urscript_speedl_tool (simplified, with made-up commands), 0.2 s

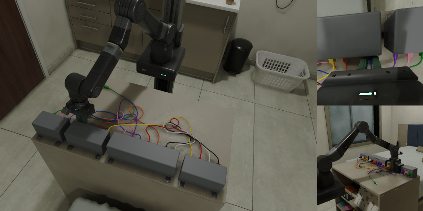R -288 845 633, -4 99 -15, -96 0 29, 14. Base. Camera 1739, 5 74 67, 100 -7 0

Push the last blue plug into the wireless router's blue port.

speedl(in_tool([-0.009, 0.000, -0.001, 0.00, 0.00, 0.00]), a=5)
rq_move(198)
set_base([-0.002, 0.000, 0.00])
